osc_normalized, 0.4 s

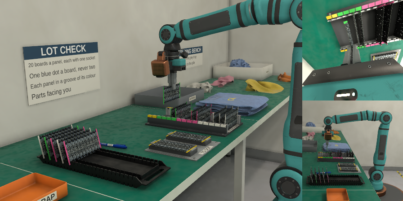R 565 129 163, 0 0 -100, -95 -31 0, 4. Camera -524 1111 407, 77 -61 -20, -63 -78 -3

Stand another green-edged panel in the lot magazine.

[0.003, -0.020, -0.158, 0.007, 0.005, -0.001, 1.00]
